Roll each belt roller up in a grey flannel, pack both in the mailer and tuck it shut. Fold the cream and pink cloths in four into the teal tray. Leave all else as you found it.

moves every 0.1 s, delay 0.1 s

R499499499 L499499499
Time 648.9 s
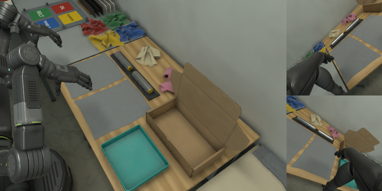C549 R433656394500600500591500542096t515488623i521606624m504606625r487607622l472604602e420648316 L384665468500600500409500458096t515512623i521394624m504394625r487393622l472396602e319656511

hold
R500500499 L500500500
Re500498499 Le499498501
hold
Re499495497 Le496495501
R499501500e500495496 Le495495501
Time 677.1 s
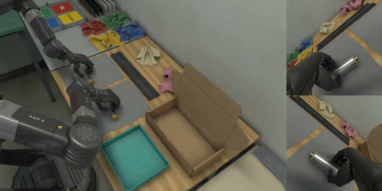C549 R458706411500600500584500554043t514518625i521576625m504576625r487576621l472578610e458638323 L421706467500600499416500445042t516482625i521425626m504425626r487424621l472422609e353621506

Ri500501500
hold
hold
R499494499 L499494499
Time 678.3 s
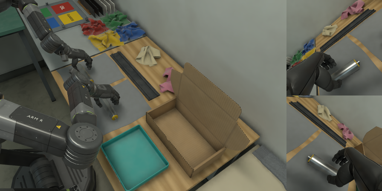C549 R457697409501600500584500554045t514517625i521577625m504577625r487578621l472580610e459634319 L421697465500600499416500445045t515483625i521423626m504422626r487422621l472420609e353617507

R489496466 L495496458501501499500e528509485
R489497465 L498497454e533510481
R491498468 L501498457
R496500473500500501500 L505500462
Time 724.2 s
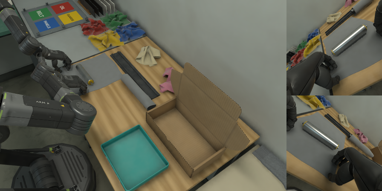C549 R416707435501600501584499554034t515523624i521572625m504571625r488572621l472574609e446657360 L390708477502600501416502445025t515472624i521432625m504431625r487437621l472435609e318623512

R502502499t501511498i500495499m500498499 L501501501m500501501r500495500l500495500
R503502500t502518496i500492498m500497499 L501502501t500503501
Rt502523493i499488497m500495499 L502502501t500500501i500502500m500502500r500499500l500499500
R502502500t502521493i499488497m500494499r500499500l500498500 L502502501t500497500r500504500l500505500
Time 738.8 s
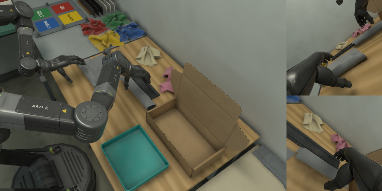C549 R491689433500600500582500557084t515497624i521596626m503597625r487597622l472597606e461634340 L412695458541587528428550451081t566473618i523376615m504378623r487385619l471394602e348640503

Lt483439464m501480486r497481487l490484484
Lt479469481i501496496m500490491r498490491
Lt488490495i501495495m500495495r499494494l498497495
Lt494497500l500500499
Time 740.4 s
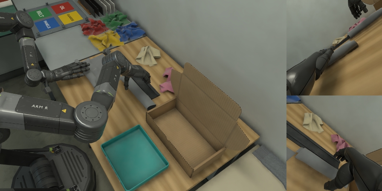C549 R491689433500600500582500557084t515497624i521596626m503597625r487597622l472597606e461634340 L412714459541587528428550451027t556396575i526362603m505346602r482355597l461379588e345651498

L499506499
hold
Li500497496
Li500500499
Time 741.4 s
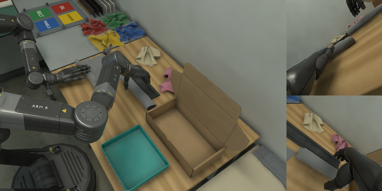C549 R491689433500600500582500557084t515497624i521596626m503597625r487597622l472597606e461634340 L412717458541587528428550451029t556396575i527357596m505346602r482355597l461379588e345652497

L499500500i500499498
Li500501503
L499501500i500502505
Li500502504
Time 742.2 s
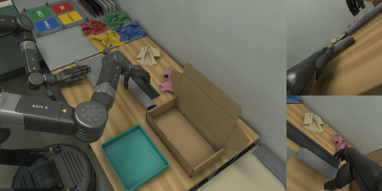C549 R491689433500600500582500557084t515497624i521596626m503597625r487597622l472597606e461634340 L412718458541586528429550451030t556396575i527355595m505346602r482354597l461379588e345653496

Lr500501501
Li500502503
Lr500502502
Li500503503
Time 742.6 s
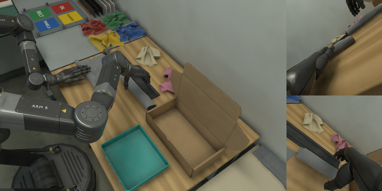C549 R491689433500600500582500557084t515497624i521596626m503597625r487597622l472597606e461634340 L412718458541586528429550451030t556396575i527355595m505346602r482354597l461379588e345653496

hold
L500501501i500503503
L502501502
L503500502i500503504
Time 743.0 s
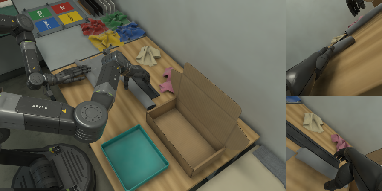C549 R491689433500600500582500557084t515497624i521596626m503597625r487597622l472597606e461634340 L412718459542586529429551451030t556396575i527356596m505346602r482355597l460379588e345653496

L503500502r500502502
L504500503
L504501503i501504504
L504501504l500500499
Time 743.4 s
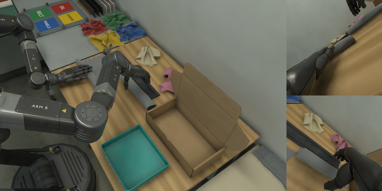C549 R491689433500600500582500557084t515497624i521596626m503597625r487597622l472597606e461634340 L414718460542586529429551451030t556396575i527356597m505346602r482356598l460378587e346652497

L505500504l500500499
L506500504
L506500504
L506500504r500499499l500499498
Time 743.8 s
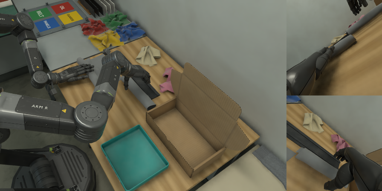C549 R491689433500600500582500557084t515497624i521596626m503597625r487597622l472597606e461634340 L417717462542586529429551451029t556396575i527357597m505346602r483355597l461379587e346651497

L505501504i500501502l500499498
L506500505l499497496
L507500506i499500501r500501501
L507499506
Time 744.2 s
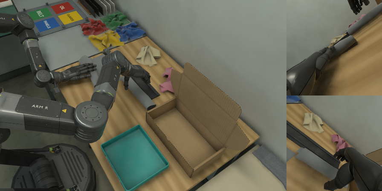C549 R491689433500600500582500557084t515497624i521596626m503597625r487597622l472597606e461634340 L420718464541586529429550451030t556396575i528356597m505346602r483355597l461379588e347651497

L507499506
L508500506i499502502
L508501506i499502501l500500499
L508501506i499501500l500500498
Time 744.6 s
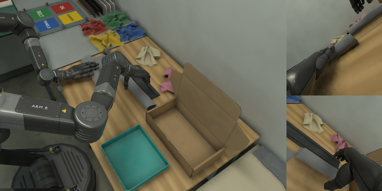C549 R491689433500600500582500557084t515497624i521596626m503597625r487597622l472597606e461634340 L423718466542586529429551451029t556396574i527357598m505346602r483356598l460378587e347650498

L508501507i499502500l500499498
L509501507i499502500l500499497
L509501507i500500498l499499497
L509501507i501497497l499499496
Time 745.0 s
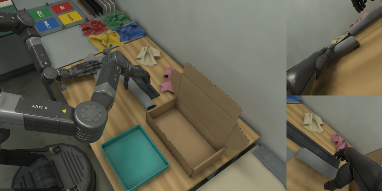C549 R491689433500600500582500557084t515497624i521596626m503597625r487597622l472597606e461634340 L427717469542586529429551451028t556396574i526360599m505346602r483356598l461377586e348649498

L509501507l498497493
L509500507l498497493
L509500507l499499498
L509500507l500500501
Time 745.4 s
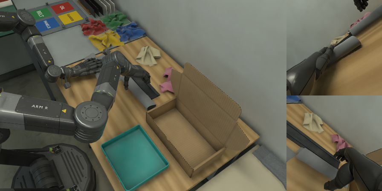C549 R491689433500600500582500557084t515497624i521596626m503597625r487597622l472597606e461634340 L431717472542586528429550451029t556395573i527357597m505346602r483356598l459374579e349648498

L509500507t499501503l501502504
L510500508
L510501507l501502503
L510501507t500502503l501502503
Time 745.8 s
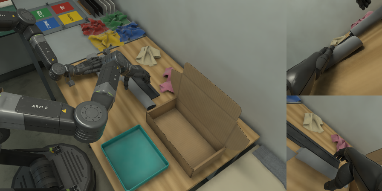C549 R491689433500600500582500557084t515497624i521596626m503597625r487597622l472597606e461634340 L436717474542586528429550451029t556396574i527357597m505346602r483356598l460376583e350647498

L510501508l500501502
L510501508t499502503
L509501508t498501503
L509501508
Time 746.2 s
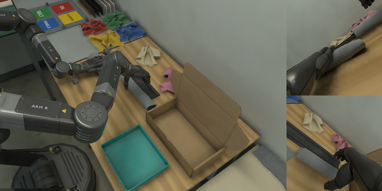C549 R491689433500600500582500557084t515497624i521596626m503597625r487597622l472597606e461634340 L440716477542586528429550451030t556397574i527357597m505346602r483356598l460377585e352647498

L509501508t498500502
L505502505
Lt498500501
Lt499501501
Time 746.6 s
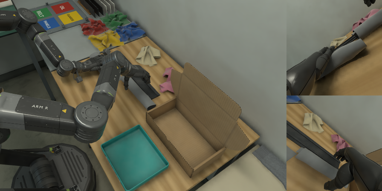C549 R491689433500600500582500557084t515497624i521596626m503597625r487597622l472597606e461634340 L443716479542587528429550451030t555396575i527357597m505346602r483356598l460377585e353646497

Lt499501501
Lt500501501
hold
L501501501t502501501
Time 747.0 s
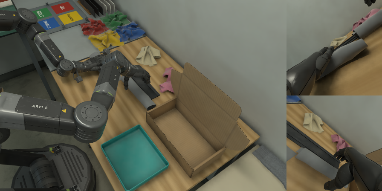C549 R491689433500600500582500557084t515497624i521596626m503597625r487597622l472597606e461634340 L443716480542587528429550451030t554396575i527357597m505346602r483356598l460377585e353646497

L505501504
L509501506
L510501507t500500501
L510501507t499500500
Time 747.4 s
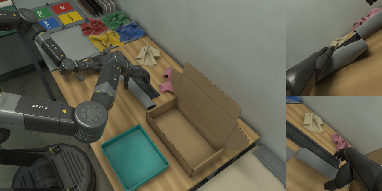C549 R491689433500600500582500557084t515497624i521596626m503597625r487597622l472597606e461634340 L446716482541587528429550451030t556397575i527357597m505346602r483356598l460377585e354646497

L510501508t499499500
L509501508
L509500508
L509500507
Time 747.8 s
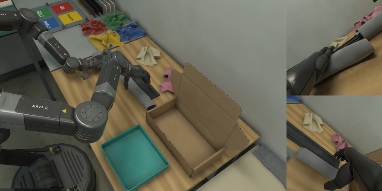C549 R491689433500600500582500557084t515497624i521596626m503597625r487597622l472597606e461634340 L450716485541587528428550451029t556396574i527357597m505346602r483356598l460377585e356645496

L510500507
L510500507
L509500507
L509500507
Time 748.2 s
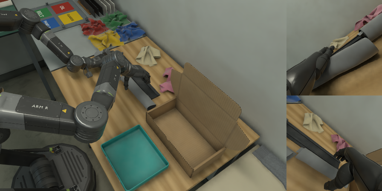C549 R491689433500600500582500557084t515497624i521596626m503597625r487597622l472597606e461634340 L455716488541587528428550451030t555396575i527357597m505346602r483356598l460377585e358645495

L509500507
L508500507
L508500506
L508500506
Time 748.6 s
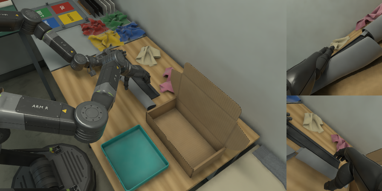C549 R491689433500600500582500557084t515497624i521596626m503597625r487597622l472597606e461634340 L459716491541587528428549451030t555396575i527357597m505346602r483356598l460377585e360645494

L508500506
L508500505
L508500505
L507500506
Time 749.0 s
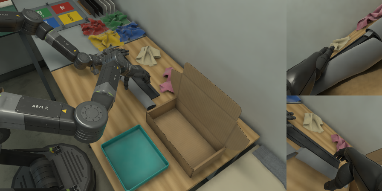C549 R491689433500600500582500557084t515497624i521596626m503597625r487597622l472597606e461634340 L462716493541587528428549451030t555396575i527357597m505346602r483356598l460377585e362645493

L506500506
L506501506
L507501505
L506500505
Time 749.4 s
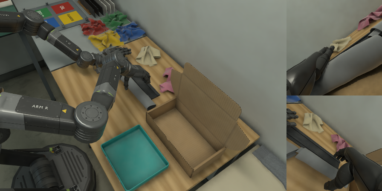C549 R491689433500600500582500557084t515497624i521596626m503597625r487597622l472597606e461634340 L465716495541587528428549451030t555396575i527357597m505346602r483356598l460377585e364645492

L505501504
L505500504t500500499
L505500504
L504500504
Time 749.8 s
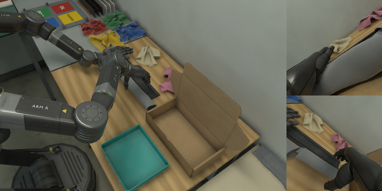C549 R491689433500600500582500557084t515497624i521596626m503597625r487597622l472597606e461634340 L468715497540587528428549451029t555396574i527357597m505346602r483356598l460377585e365645491

L504500504
L504500504
L504500503
L503500502t500500501
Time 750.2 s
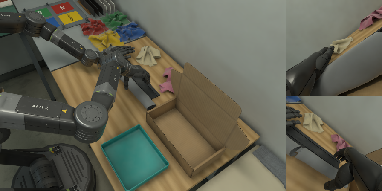C549 R491689433500600500582500557084t515497624i521596626m503597625r487597622l472597606e461634340 L470715498541587528428549451029t555396574i527357597m505346602r483356598l460377585e366645490

L502500502
L502500502
L502500502
hold
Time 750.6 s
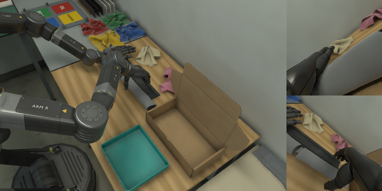C549 R491689433500600500582500557084t515497624i521596626m503597625r487597622l472597606e461634340 L471715499541587528428549451030t556396575i527357597m505346602r483356598l460377585e367646489

hold
hold
L499497500
L499494500
L499491499
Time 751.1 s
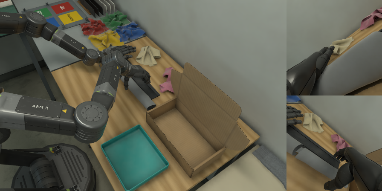C549 R491689433500600500582500557084t515497624i521596626m503597625r487597622l472597606e461634340 L471715500541587528428549451030t556396575i527357597m505346602r483356598l460377585e367645489

L499488499
L499486499
L499486500
L499486499
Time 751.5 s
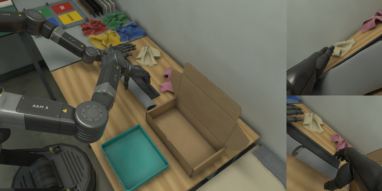C549 R491689433500600500582500557084t515497624i521596626m503597625r487597622l472597606e461634340 L471711499541587528428550451030t556396575i527357597m505346602r483356598l460377585e366643491

L499484499
L495481497499500501500
L490480495499500503500e494483512
L484477491497500504500e492480515
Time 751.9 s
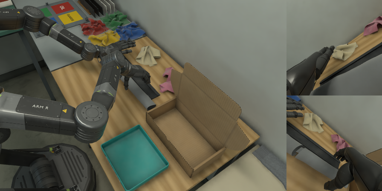C549 R491689433500600500582500557084t515497624i521596626m503597625r487597622l472597606e461634340 L470704499540587528428549451030t555396575i527357597m505346602r483356598l460377585e364638495

L479475488496500505500e488479516
L476474486496500506500e486479516
L476475486496501507500e487480514
L480481488496501506500e490483511
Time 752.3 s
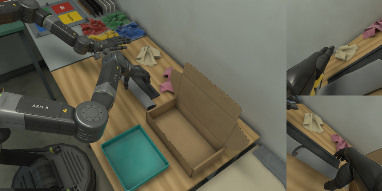C549 R491689433500600500582500557084t515497624i521596626m503597625r487597622l472597606e461634340 L461694493534591523425541449030t555396575i527357597m505346602r483356598l460377585e359630502

L485486491497500504500
L491492495498500503500
hold
hold
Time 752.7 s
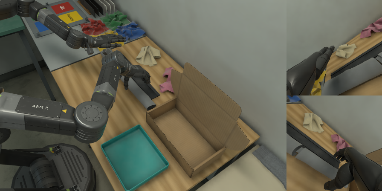C549 R491689433500600500582500557084t515497624i521596626m503597625r487597622l472597606e461634340 L456689490529594520422535448030t555396575i527357597m505346602r483356598l460377585e357627504

hold
Lt503502500i500502502m500501500
Lt519519511i498509510m500507506r500502502
Lt522548530i496522520m499521516r501510510l502503504
